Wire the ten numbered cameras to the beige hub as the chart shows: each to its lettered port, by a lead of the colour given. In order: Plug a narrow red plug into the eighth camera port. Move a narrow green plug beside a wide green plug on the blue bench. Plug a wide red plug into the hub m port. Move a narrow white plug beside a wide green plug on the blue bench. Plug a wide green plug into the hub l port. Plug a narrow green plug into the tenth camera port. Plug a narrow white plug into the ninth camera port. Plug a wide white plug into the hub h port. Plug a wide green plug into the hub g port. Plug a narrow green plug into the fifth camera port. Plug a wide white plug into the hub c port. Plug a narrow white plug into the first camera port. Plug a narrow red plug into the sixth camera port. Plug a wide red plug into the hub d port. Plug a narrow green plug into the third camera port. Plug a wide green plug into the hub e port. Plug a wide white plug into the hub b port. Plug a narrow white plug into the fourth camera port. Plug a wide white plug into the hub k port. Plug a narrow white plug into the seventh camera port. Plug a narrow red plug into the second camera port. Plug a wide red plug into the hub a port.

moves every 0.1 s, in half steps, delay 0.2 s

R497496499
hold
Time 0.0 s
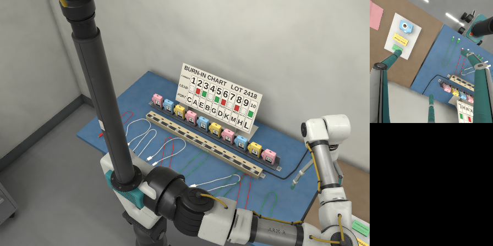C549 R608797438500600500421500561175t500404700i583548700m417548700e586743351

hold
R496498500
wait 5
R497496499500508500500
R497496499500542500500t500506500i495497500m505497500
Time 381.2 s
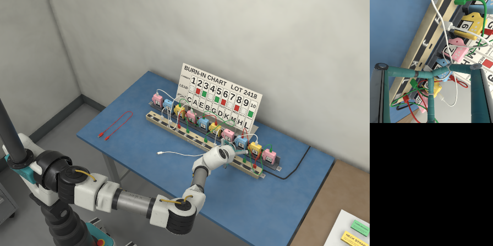C549 R547864521541568562541426554000t500497664i507503667m493503667e481785398

hold
hold
hold
hold
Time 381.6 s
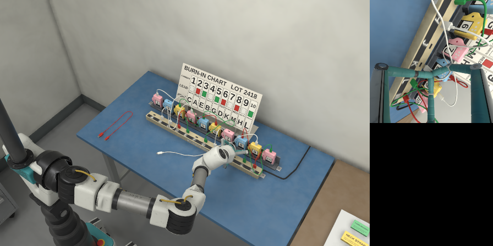C549 R547864521541568562541426554000t500497664i507503667m493503667e481785398

hold
hold
hold
R495500498498498496500
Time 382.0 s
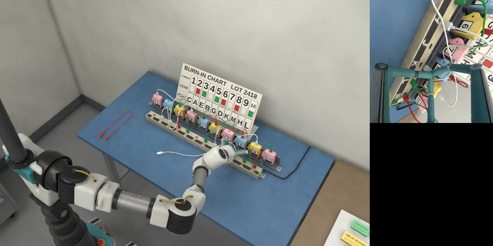C549 R547864521541568562541426554000t500497664i507503667m493503667e481785398

R496504495495494493500
R496508495
R497506497
R496504500
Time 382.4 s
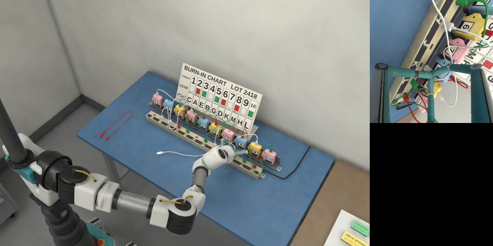C549 R547865521541568561538426556000t500497664i507503667m493503667e480786397

hold
hold
R496496500
R495492498
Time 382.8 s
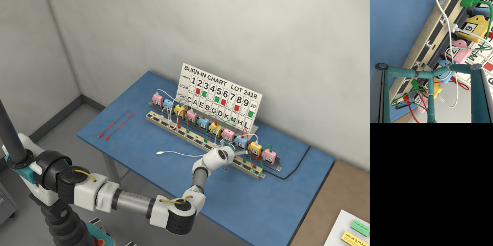C549 R547865521541568561537426557000t500498664i507503667m493503667e480786398

R492492497
R490492493
hold
R496500495500502500500
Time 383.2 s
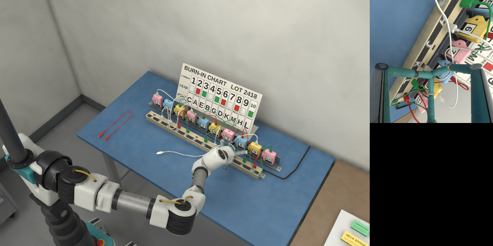C549 R546865520541568561537427557000t500498664i507503667m493503667e480785397

R497504499
R496506500
R496504500
R497504499
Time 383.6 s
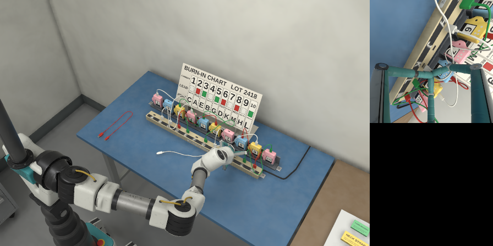C549 R546865520541568561538427556000t500498664i507503667m493503667e480786397

hold
hold
hold
R497506499
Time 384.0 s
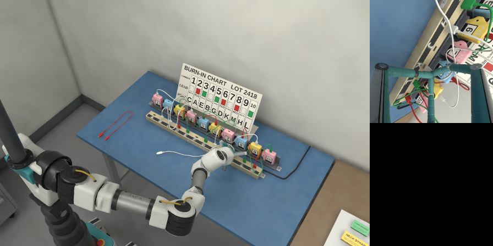C549 R546866520541568561538427556000t500498664i507503667m493503667e480786397

R497512499
R497516499
R497520499
R497522499
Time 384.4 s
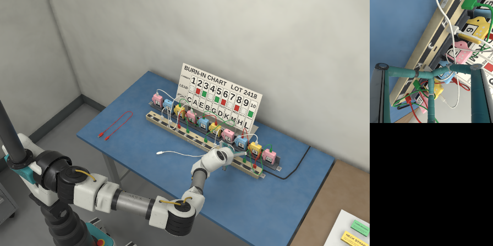C549 R546867520541568561537426556000t500498663i507504667m493504667e480786397

R497524497
hold
hold
R500514500
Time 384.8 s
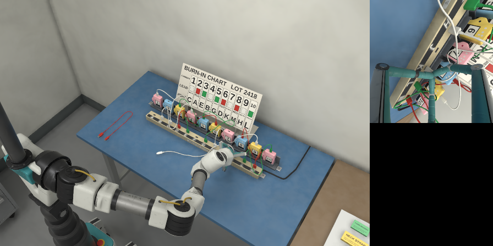C549 R546868520541568561538426556000t500499663i507505667m493505666e480787397

hold
hold
R497504499t500501500i491494495m509494495
R498496501t500495502i496497498m503497498
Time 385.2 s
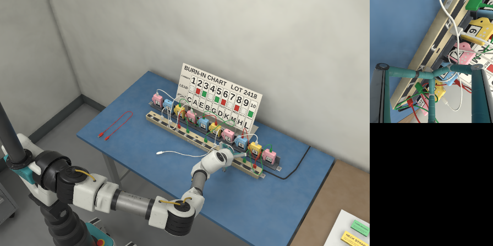C549 R546868520541568561538426556000t500499663i507505667m493505666e480787397

R498494501t500489504i503501500m497501500
R496494500t500487504i505503501m495503501
R495494498i506504501m494504501
R494490496m496502501
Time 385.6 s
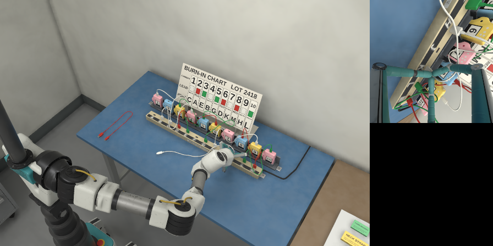C549 R546868520541568561538427557009t500489667i509505667m491506667e480787397

R490484491i501501500m499500500
R483474481
R474458466
R465444454498500501500i500499500
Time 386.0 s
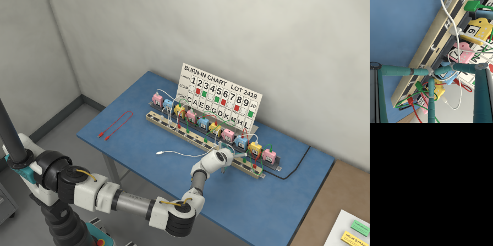C549 R545865517541568561538427556017t500485667i513508668m487507667e480786395

R448440455492508512500
R431442467485514522500
R415452485481518530500
R404462501478520534500
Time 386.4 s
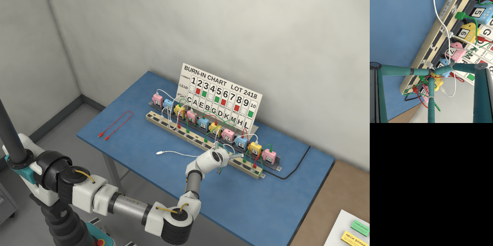C549 R537857510540572557544431557016t500485667i513507667m487507667e477780386

R401472513478522534500e516484537
R399480523477522532500
R400484526477520532500
R401490528475520533500
